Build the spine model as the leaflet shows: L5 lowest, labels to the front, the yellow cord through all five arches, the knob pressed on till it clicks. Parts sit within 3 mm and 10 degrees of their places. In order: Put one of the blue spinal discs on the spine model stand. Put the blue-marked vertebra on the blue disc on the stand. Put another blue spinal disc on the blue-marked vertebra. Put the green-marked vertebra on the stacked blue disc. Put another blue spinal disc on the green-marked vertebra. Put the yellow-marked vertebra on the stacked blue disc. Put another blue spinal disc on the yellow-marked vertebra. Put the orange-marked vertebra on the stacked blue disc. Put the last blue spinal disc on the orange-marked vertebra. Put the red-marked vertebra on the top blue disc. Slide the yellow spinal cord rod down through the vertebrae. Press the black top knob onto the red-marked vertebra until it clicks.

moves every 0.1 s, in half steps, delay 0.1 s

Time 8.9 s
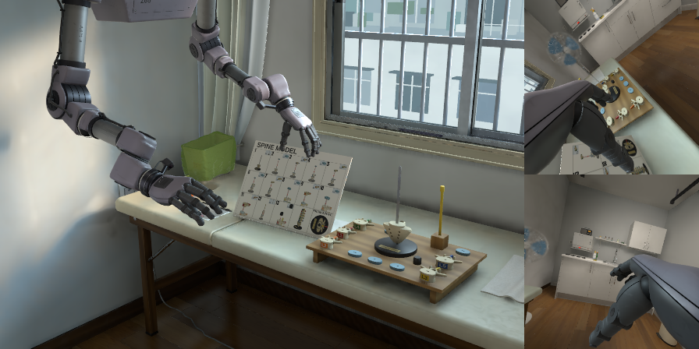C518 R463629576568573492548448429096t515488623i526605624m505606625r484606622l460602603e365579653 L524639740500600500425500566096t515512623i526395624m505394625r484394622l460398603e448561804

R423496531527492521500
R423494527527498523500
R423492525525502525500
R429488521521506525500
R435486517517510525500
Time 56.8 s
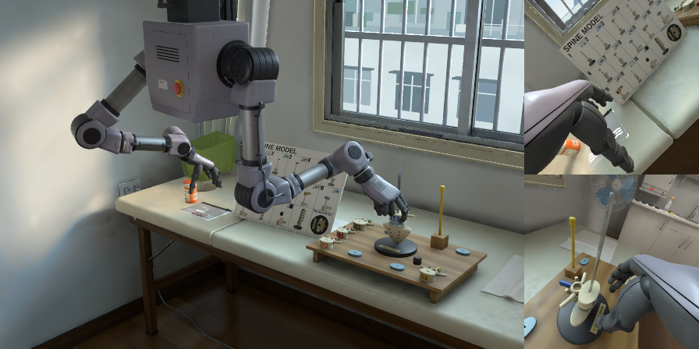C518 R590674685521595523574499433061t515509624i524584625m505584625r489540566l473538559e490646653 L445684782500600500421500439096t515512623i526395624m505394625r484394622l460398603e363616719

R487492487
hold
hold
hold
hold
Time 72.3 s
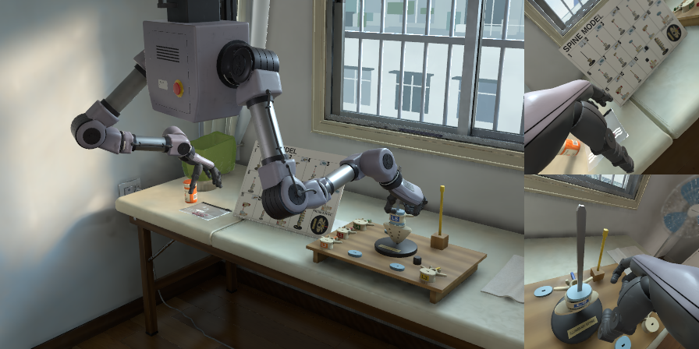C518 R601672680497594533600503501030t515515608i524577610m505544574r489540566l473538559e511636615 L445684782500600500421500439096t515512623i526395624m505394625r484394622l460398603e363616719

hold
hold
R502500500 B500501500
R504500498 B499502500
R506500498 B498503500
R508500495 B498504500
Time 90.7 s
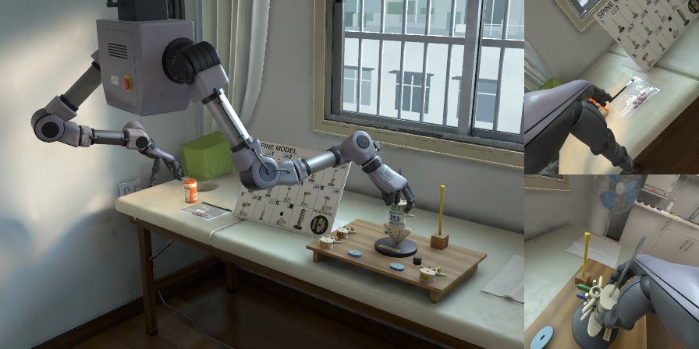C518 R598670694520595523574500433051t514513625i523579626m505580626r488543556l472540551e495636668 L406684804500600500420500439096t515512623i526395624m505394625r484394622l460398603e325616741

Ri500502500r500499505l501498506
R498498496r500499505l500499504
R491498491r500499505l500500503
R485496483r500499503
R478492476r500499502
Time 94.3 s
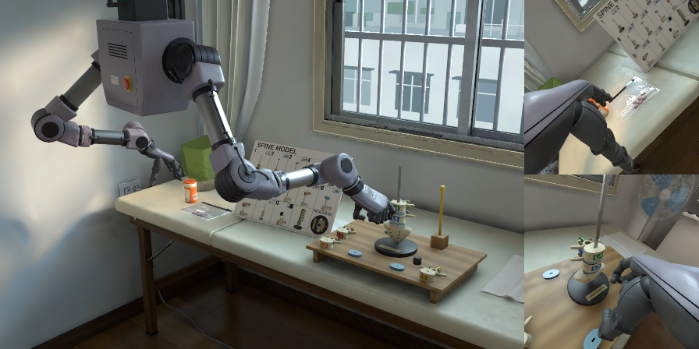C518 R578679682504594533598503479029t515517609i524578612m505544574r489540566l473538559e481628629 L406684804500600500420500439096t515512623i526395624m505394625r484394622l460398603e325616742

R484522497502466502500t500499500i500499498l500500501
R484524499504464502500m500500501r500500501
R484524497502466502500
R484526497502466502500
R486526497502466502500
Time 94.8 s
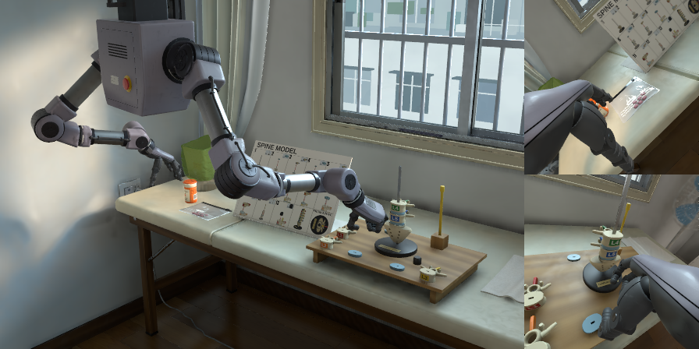C518 R573686681492594534599504512028t515517609i524576610m505544574r489540566l473538560e481623623 L406684804500600500420500439096t515512623i526395624m505394625r484394622l460398603e325616742

R486528497502466502500
R484530497502466502500
R486530499502470500500
R488530499502472500500
R490530501502478500500
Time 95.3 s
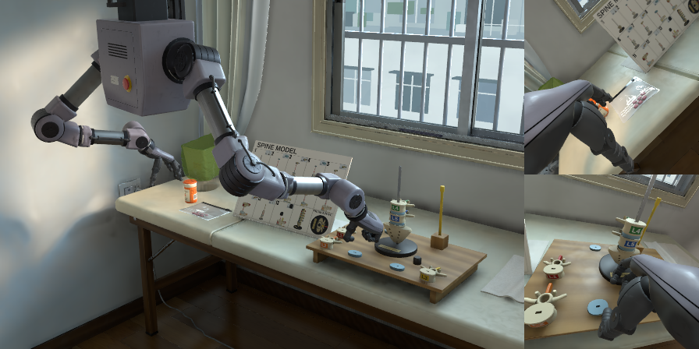C518 R568695680481593532590504543028t515517609i524576610m505544574r489540566l473538560e485622623 L406684804500600500420500439096t515512623i526395624m505394625r484394622l460398603e325616741

R492528501502484500500
R494524498500492502500
R496516498
R498508500
hold
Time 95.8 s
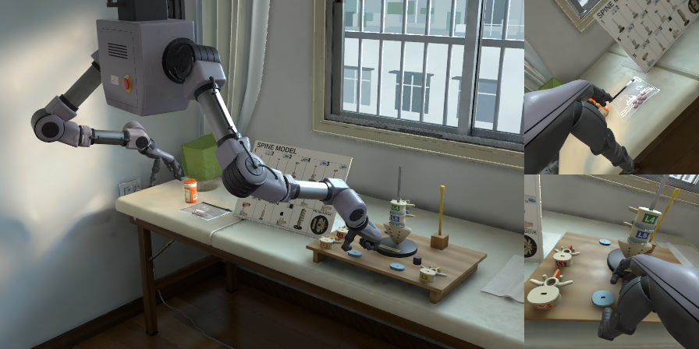C518 R566700680478593531587504549028t515517609i524576610m505544574r489540566l473538560e486624626 L406684804500600500421500439096t515512623i526395624m505394625r484394622l460398603e325616741

hold
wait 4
R499504508500498500500
R497510516500496498500
R497518518502496498500
R497524512502496500500
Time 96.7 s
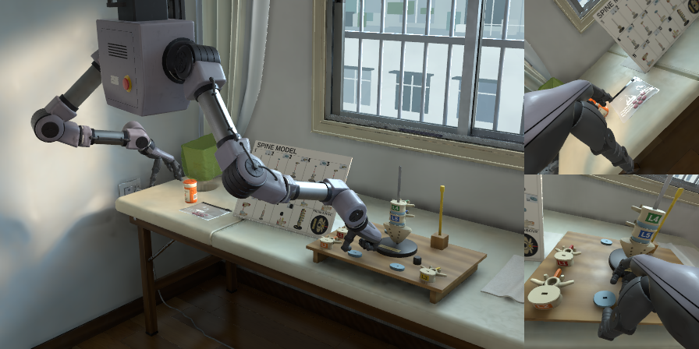C518 R566701683478593530586504551028t515517609i524576610m505544574r489540566l473538560e485626629 L406684804500600500420500439096t515512623i526395624m505394625r484394622l460398603e325616741

R498524506
R500524502
R502518500
R500510500
R500506500
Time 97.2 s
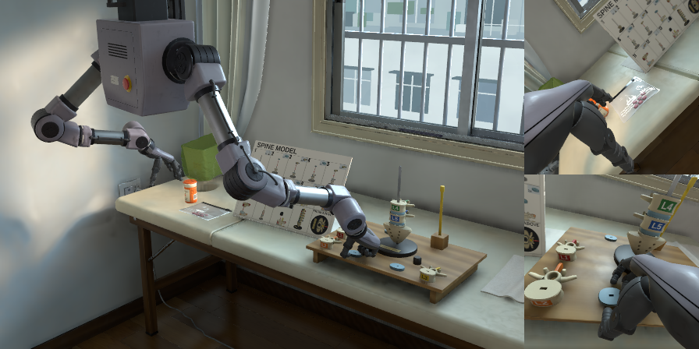C518 R566707684478592531585503552028t516517608i524576610m505544574r489540566l473538560e486629633 L406684804500600500421500439096t515512623i526395624m505394625r484394622l460398603e325616741

hold
hold
Rt500504500i500498500
Rt499507500i499495500
hold
Ri499495500
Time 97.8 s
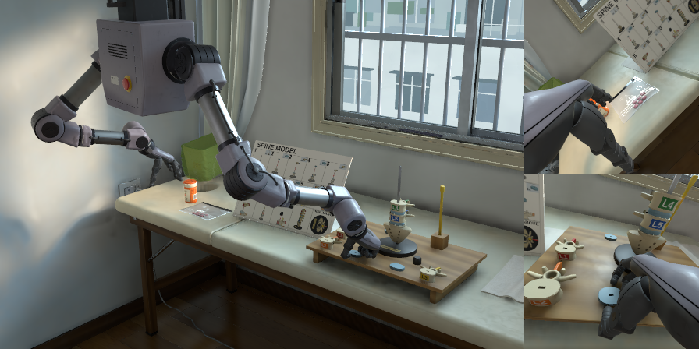C518 R566707684478593531585503552024t516520608i523574610m505544574r489540566l473538560e486629634 L406684804500600500421500439096t515512623i526395624m505394625r484394622l460398603e325616741

Ri500495500
R498502500i500495500
Rt500502500i500495500
Rt500499501i500499500
Rt500502500i500498499m500500499r500500499l500500498
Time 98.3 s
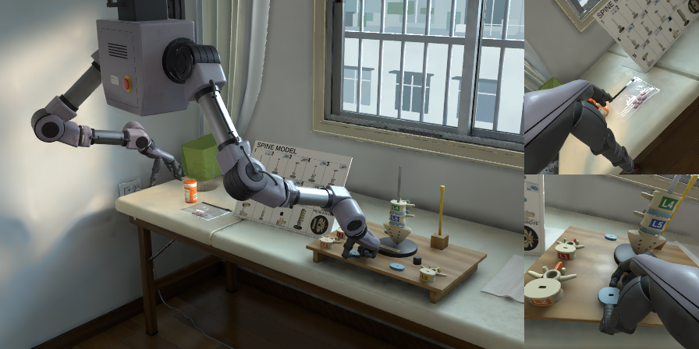C518 R566707684478593531585503552017t516523608i523566610m505544574r489540566l473538560e486629633 L406684804500600500420500439096t515512623i526395624m505394625r484394622l460398603e325616741

Rt500504499i500497498m500500497r500500497
Ri500496498l500500497
Rt500504499i500495498m500500497r500500497
Rm500500497r500500497l500500498
Rm500500497l500500498
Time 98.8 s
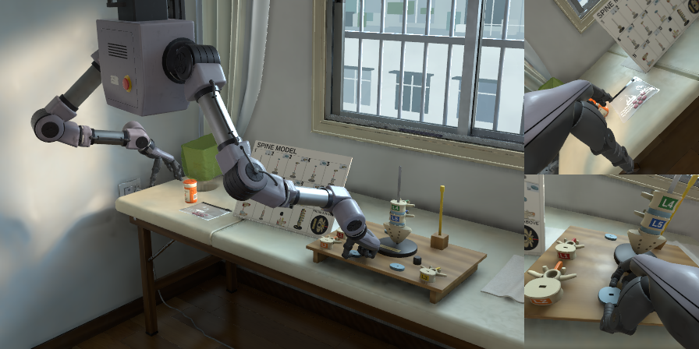C518 R566707684478593531585503552016t516525608i523566609m505544570r489541562l473538556e486629633 L406684804500600500420500439096t515512623i526395624m505394625r484394622l460398603e325616741

Rm500500497r500500497l500500498
R500500500
R502492500i500494498m500500497r500501497l500501498
R502478500i500495499m500500497l500501498
R508462499t500501500i500497500m500501498r500501499
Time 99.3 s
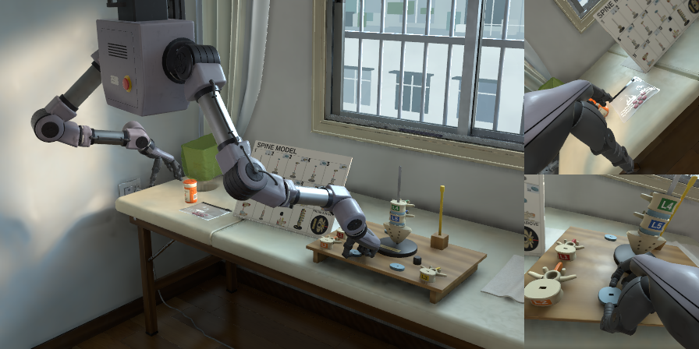C518 R566705684478592531585503552015t516525608i523566609m505544565r488541558l473538553e486628632 L406684804500600500421500439096t515512623i526395624m505394625r484394622l460398603e325616741

R516450495500502500500i500497499m500500501r500500501l500501500
R526436494r500500502
R533424491500504500500m500500502l500500501
R539418489500506500500
R543412489
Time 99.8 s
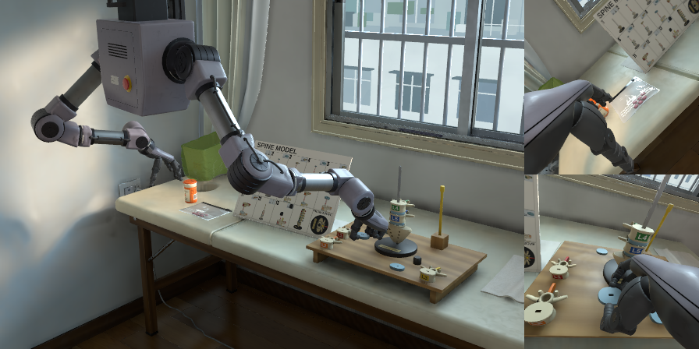C518 R573687682479593531587503549016t516524609i523566610m505544567r488542559l473539554e491618623 L406684804500600500420500439096t515512623i526395624m505394625r484394622l460398603e325616742

R546412492500504502500
R546408494500506502500
R542410499500506500500
R542410501500506500500
R543412505502506500500
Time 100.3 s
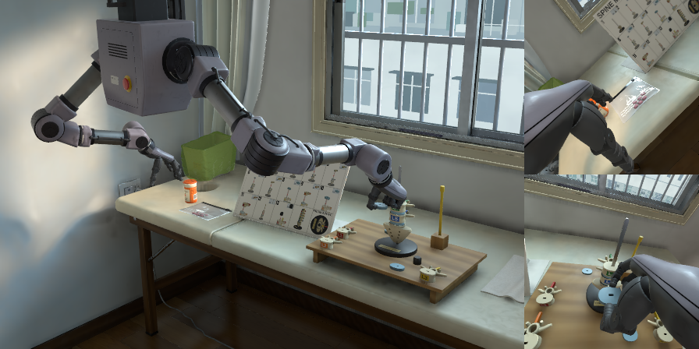C518 R585663680480593532589504545016t516524609i523566610m505544567r488542559l473539554e501604617 L406684804500600500420500439096t515512623i526395624m505394625r484394622l460398603e325616742

R543412509
R541420513500504500500
R537430513
R531444514500504500500
R527456508
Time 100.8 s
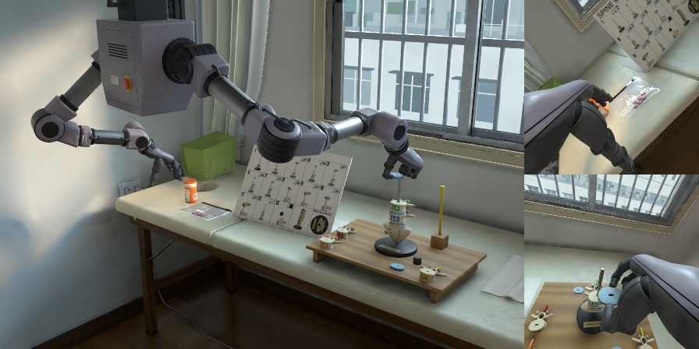C518 R596643683481593533591504541016t516524609i523566610m505544567r488542559l473539554e509599621 L406684804500600500420500439096t515512623i526395624m505394625r484394622l460398603e325616741

R520472504
R514484503
R506494502
hold
hold
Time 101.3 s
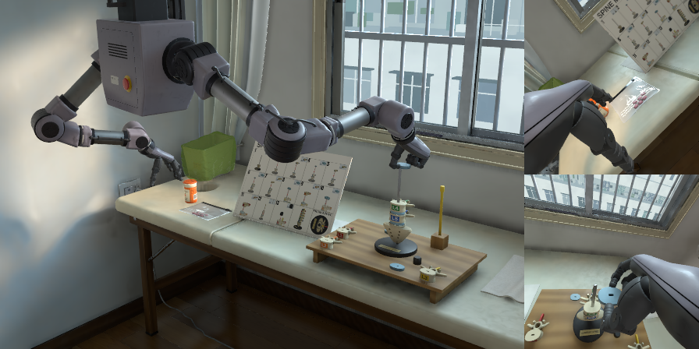C518 R599638684481592533591504541016t516524609i523566610m505544567r488542559l473539554e511600624 L406684804500600500421500439096t515512623i526395624m505394625r484394622l460398603e325616741

hold
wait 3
R499500516500498498500
R501500532500496498500
R501500542500494500500
R501502540500494500500
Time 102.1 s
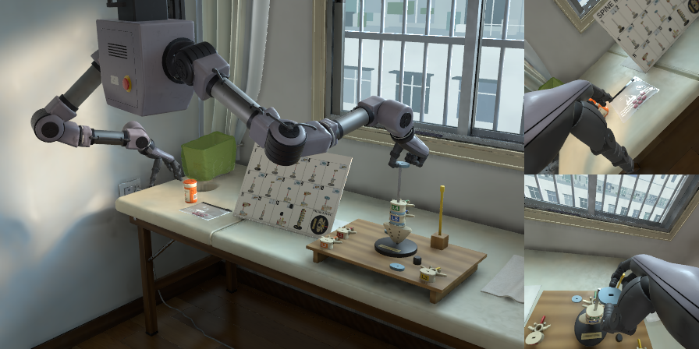C518 R599638690481593533590503544016t516524609i523566610m505544567r488542559l473539554e512605630 L406684804500600500420500439096t515512623i526395624m505394625r484394622l460398603e325616741

R500502530500496500500
R499504518
R501504508500498500500
R500506502
R500506500
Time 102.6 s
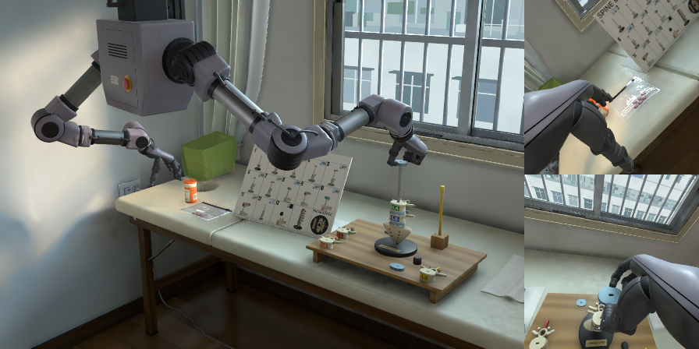C518 R599639694480593532589503546016t516524609i523566610m505544567r488542559l473539554e513608635 L406684804500600500421500439096t515512623i526395624m505394625r484394622l460398603e325616741

R500506498
R500506498
R500506500
R500506500
R500504500
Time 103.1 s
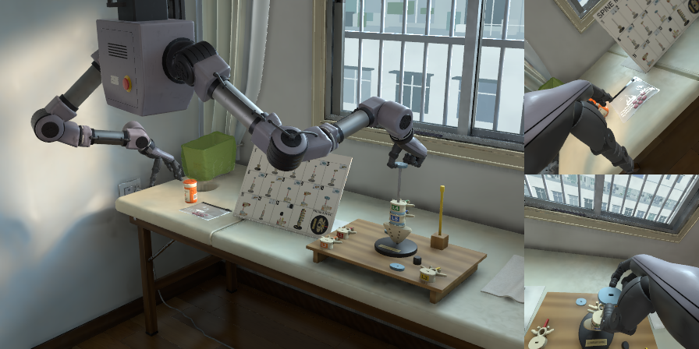C518 R599641694480593532589503546016t516524609i523566610m505544567r488542559l473539554e513609635 L406684804500600500420500439096t515512623i526395624m505394625r484394622l460398603e325616741

R500502500
hold
hold
R500512500
R500526500
R500542500
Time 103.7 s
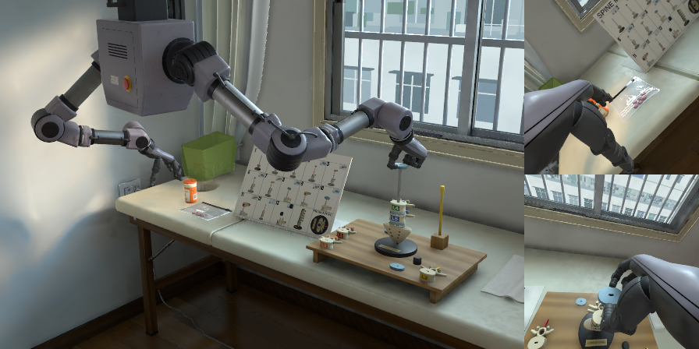C518 R599642694480593532589503546016t516524609i523566610m505544567r488542559l473539554e512610635 L406684804500600500420500439096t515512623i526395624m505394625r484394622l460398603e325616741

R500550500
R500562500
R500568500
R498566500
R500558500
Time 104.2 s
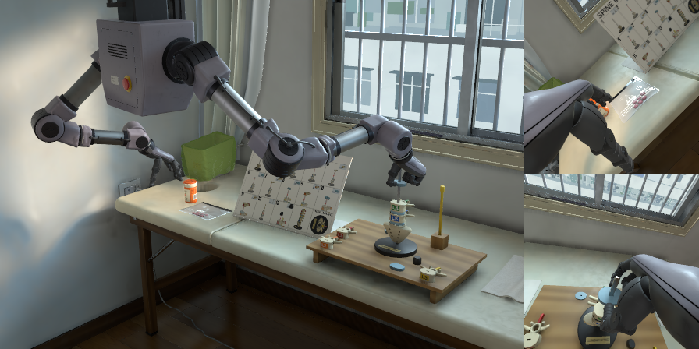C518 R599659694480593532589503546016t516524609i523566610m505544567r488542559l473539554e510617641 L406684804500600500420500439096t515512623i526395624m505394625r484394622l460398603e325616741

R500546500t500503498i500497499
R500536500t500502499
R500524500
R502514500m500499501r500500501l500500501
hold
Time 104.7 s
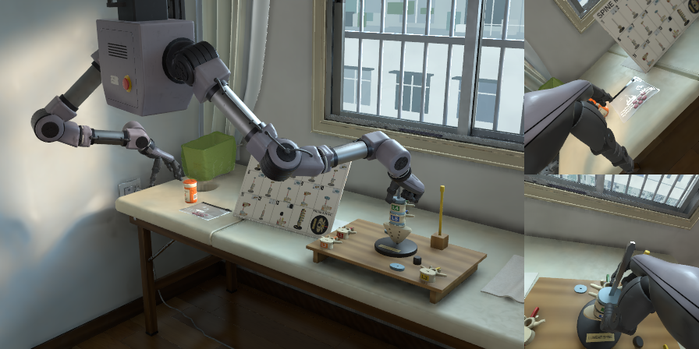C518 R599668694480593532589503546016t515524608i523566610m505544567r488542559l473539554e509619645 L406684804500600500421500439096t515512623i526395624m505394625r484394622l460398603e325616741

R500502500
hold
hold
Rt500501500i500499500
Rt500500501i500499500
Rt500499500i500501500
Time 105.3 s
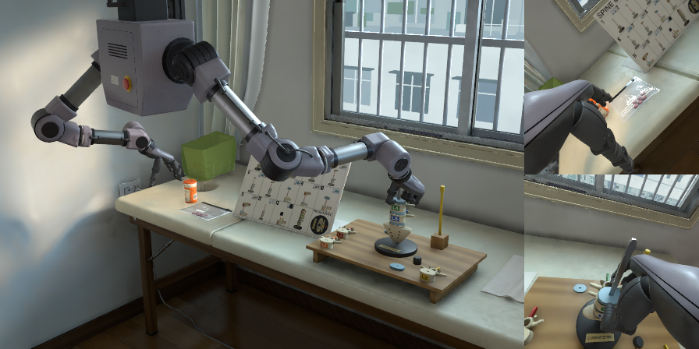C518 R599669694480593532589503546016t516524608i523567610m505543568r488542560l473539555e509620645 L406684804500600500420500439096t515512623i526395624m505394625r484394622l460398603e325616741

hold
Rt500499500i500501500
Rt500498500i500501500
Rt500494500i500506499
Rt500493500i501508499m500500503r500499503l500499502
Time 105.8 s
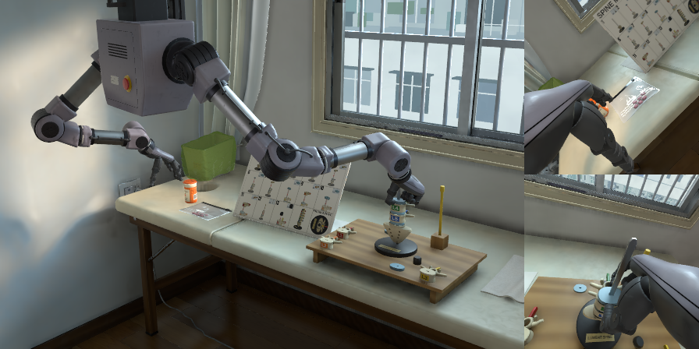C518 R599669694480593532589503546019t515522609i523569610m505543568r488542560l473539555e509620645 L406684804500600500420500439096t515512623i526395624m505394625r484394622l460398603e325616741

Rt500496500i501506500m500500505r500499504l500499503
Rm500500505r500499504l500499504
hold
Rr500500502
R502498496m500500501
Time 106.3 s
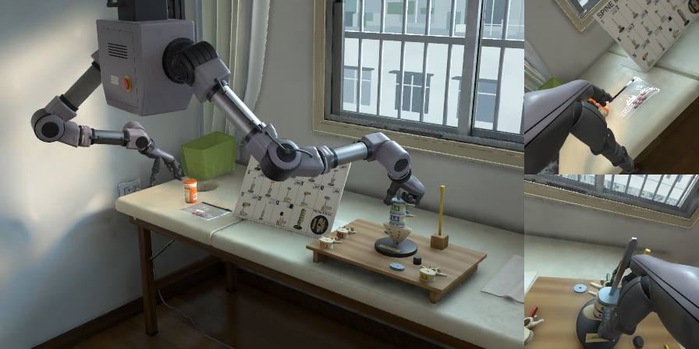C518 R599669694480593532589503546028t515517608i524576610m505543573r489540565l473538559e509620645 L406684804500600500420500439096t515512623i526395624m505394625r484394622l460398603e325616741

R505494492r500500501
R511490483
R518486474
R522484468
R525484464
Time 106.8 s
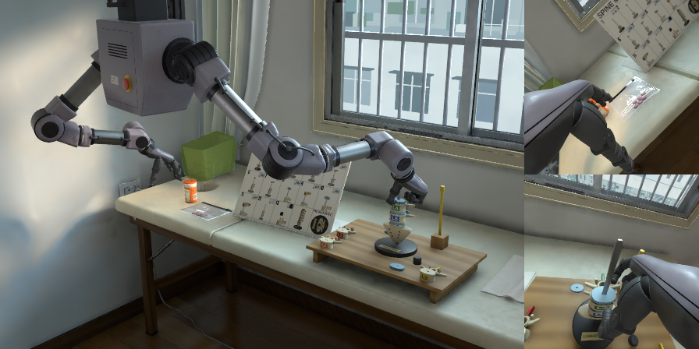C518 R601667691480593532589503546028t515517608i524576610m505543574r489540566l473538559e510617644 L406684804500600500420500439096t515512623i526395624m505394625r484394622l460398603e325616741

R523486466
R522486468
R514492477
R507496489
hold
